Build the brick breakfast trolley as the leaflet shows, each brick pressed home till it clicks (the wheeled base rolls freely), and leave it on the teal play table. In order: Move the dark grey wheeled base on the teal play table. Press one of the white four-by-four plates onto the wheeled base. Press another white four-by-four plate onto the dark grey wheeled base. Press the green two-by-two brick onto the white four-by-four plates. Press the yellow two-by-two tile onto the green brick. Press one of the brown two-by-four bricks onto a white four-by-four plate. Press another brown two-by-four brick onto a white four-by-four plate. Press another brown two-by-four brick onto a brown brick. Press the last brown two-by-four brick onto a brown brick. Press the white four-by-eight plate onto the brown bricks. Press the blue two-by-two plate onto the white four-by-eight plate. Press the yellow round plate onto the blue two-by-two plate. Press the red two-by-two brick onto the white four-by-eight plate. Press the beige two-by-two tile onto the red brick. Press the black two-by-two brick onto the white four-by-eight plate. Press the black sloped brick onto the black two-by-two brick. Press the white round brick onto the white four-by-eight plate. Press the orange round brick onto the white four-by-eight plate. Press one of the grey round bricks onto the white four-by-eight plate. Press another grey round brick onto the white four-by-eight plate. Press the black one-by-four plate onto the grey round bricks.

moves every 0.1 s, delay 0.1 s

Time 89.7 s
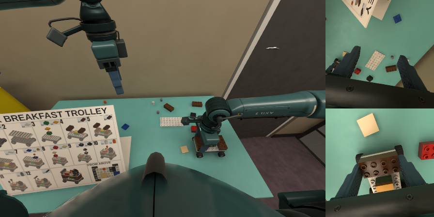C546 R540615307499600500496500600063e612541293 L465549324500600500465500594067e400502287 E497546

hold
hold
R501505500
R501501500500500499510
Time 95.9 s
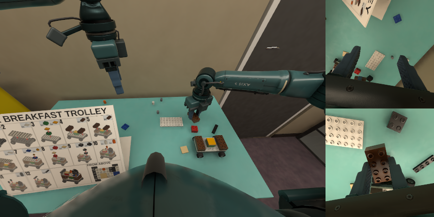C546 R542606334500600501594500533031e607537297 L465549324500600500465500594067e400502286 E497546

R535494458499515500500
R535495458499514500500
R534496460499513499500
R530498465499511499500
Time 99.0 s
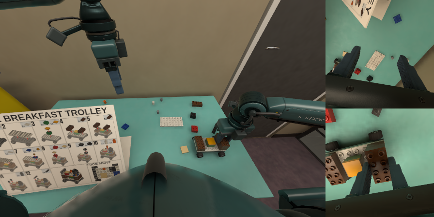C546 R564610308500600501600500504031e628539270 L465549324500600500465500594067e400502287 E497546

R501500499499500500505
R500499500
hold
hold
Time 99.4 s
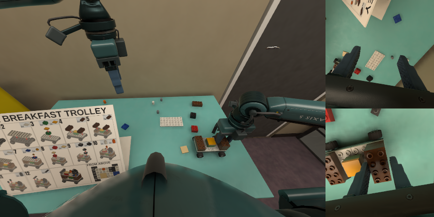C546 R564609307500600500600500504036e627539270 L465549324500600500465500594067e400502286 E497546

hold
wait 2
R500488500
R500476502500499500500
R499477510500493500500
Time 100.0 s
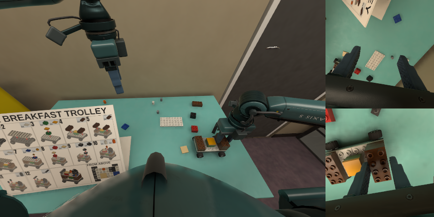C546 R564606308500600500600500504036e628538269 L465549324500600500465500594067e400502286 E497546

R498487520500487500511
R497496527500483500500
R496502531500482500500
R496505532500482500500e489497521
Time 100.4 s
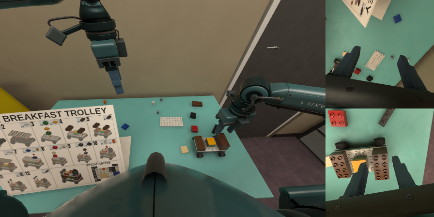C546 R563601316500600500597500523047e624537276 L465549324500600500465500594067e400502286 E497546

R496505532500482500500e486497522
R497505532500482500500e487498520
R496505532501482500500
R496505532501482500500
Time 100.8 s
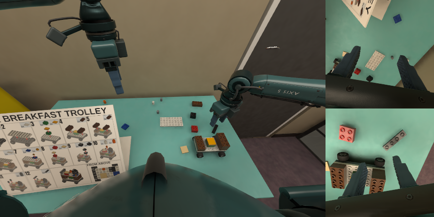C546 R562603330500600499588500548047e619536285 L465549324500600500465500594067e400502286 E497546

R497506531500482500500
R497505532500482500500
R496505532501482500500
R496505531501482500500
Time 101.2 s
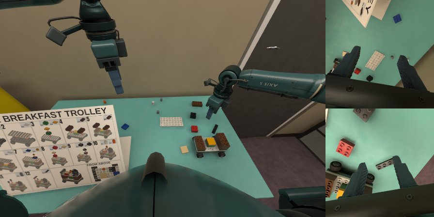C546 R560605342500600499574500567047e613537291 L465549324500600500465500594067e400502286 E497546

R497505532501482500500
R497505532500482500500
R496505532500482500500
R496505531501482501500
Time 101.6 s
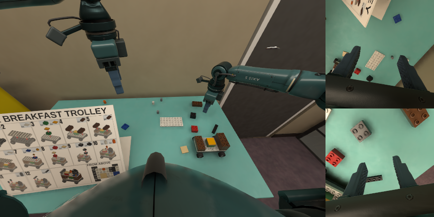C546 R558608357500600499551500586047e603539300 L465549324500600500465500594067e400502286 E497546

R496505531501482501500
R497505532500482500500
R496505532500482499500
R496506530501483500500
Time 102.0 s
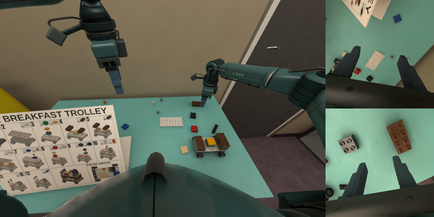C546 R557610371500600499527501596047e592542307 L465549324500600500465500594067e400502286 E497546

R497508528501485500500
R499511520501490500500
R499513510
R500508503
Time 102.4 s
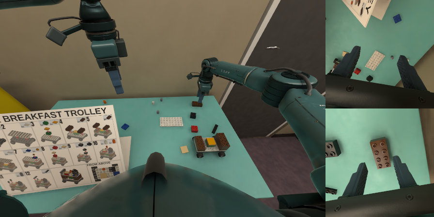C546 R556614381500600500509500600047e581546311 L465549324500600500465500594067e400502286 E497546

hold
hold
R500500500
R500502500
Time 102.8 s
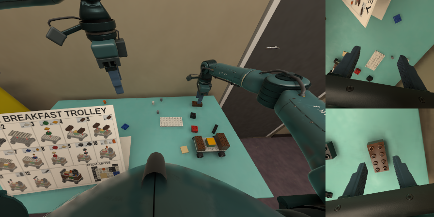C546 R556615381500600500509500600047e581546311 L465549324500600500465500594067e400502286 E497546

R500508499
R500514498
R500516498
R499515499
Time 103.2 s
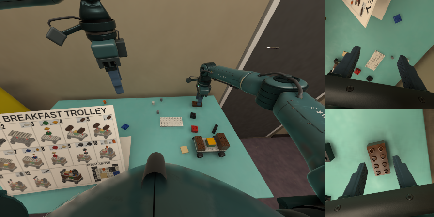C546 R556620380500600500509500600047e581549311 L465549324500600500465500594067e400502286 E497546

R499512500
R500508500
hold
hold
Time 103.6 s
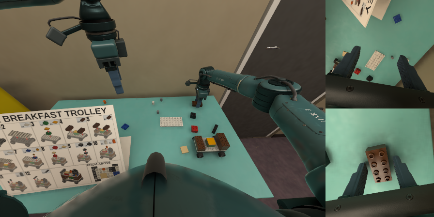C546 R556624380500600500509500600047e580550311 L465549324500600500465500594067e400502286 E497546

R500500500
R500500500500500500460
R500500500500500500460
R500500500500500500460
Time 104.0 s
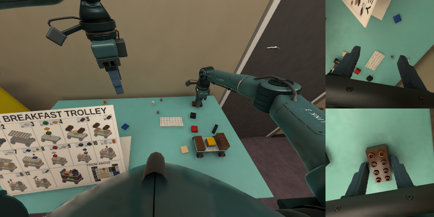C546 R556624380500600500509500600032e580550311 L465549324500600500465500594067e400502286 E497546

hold
hold
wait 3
R500488500
R500476499500502500500
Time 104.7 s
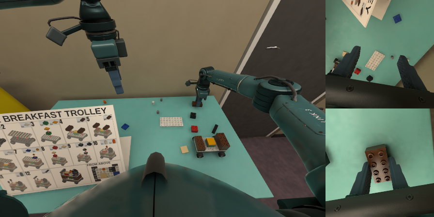C546 R556622380500600500509500600031e580550311 L465549324500600500465500594067e400502286 E497546

R498472492500508500500
R496477482499514500500e522481492
R495482475500517500500
R494487471500518500500
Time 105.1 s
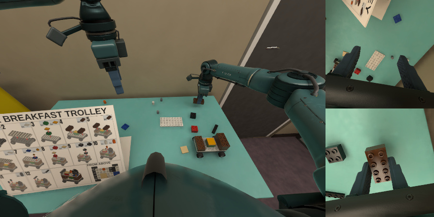C546 R554612374500600501526499597031e589542308 L465549324500600500465500594067e400502286 E497546

R493492469499518500500
R493493468499518500500
R493494468500518500500
R493495468500518500500
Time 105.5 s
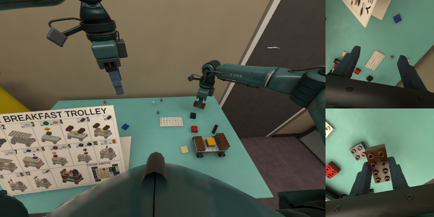C546 R551609360500600501550499587031e599539303 L465549324500600500465500594067e400502286 E497546

R493496468499518500500
R493496468499518500500
R493496468500518500500
R493496468500518500500
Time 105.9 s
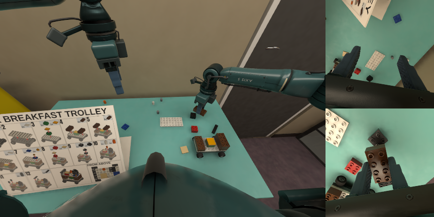C546 R548607347500600501571499570031e605538299 L465549324500600500465500594067e400502286 E497546

R493496468499518500500e510494491 Le500500499
R493496468499518500500
R493496467500518500500
R493496468500518500500
